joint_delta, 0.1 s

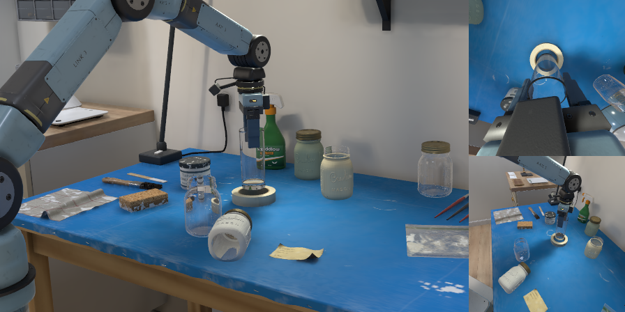R joints -49 47 -4 70 4 63 44, 719 584 159, 0 0 -100, 0 -100 0, 63. Camera 484 -1314 599, 10 97 -24, 99 -11 -4

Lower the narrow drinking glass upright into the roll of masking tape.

R500502500500500498500490
